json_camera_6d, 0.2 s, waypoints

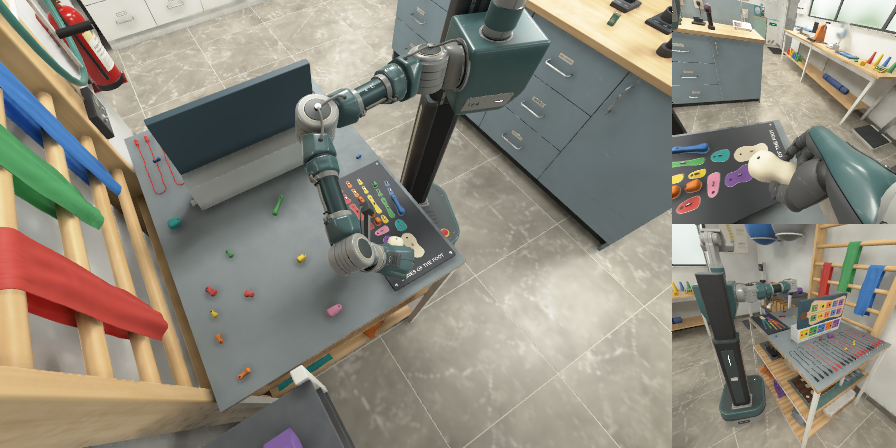R 149 78 836, 7 8 99, 99 14 -8, 16, tips 17 26 124, 15 68 125, 7 45 62, -10 43 56, -22 42 51. Base. Camera 1692, -2 -48 -88
{"arm": {"position": [0.149, 0.078, 0.836], "rotation": [0.141, -0.987, 0.073, 0.988, 0.135, -0.080], "gripper": 0.016, "thumb": [0.017, 0.026, 0.124], "index": [0.015, 0.068, 0.125], "middle": [0.007, 0.045, 0.062], "ring": [-0.010, 0.043, 0.056], "little": [-0.022, 0.042, 0.051]}, "base": [0.000, 0.000, 0.000]}

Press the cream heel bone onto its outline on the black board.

{"arm": {"position": [0.182, 0.066, 0.871], "rotation": [-0.125, -0.989, 0.080, 0.991, -0.121, 0.053], "gripper": 0.001, "thumb": [0.019, 0.048, 0.118], "index": [0.019, 0.046, 0.118], "middle": [0.007, 0.045, 0.062], "ring": [-0.010, 0.043, 0.056], "little": [-0.021, 0.041, 0.052]}, "base": [0.000, 0.000, 0.000]}
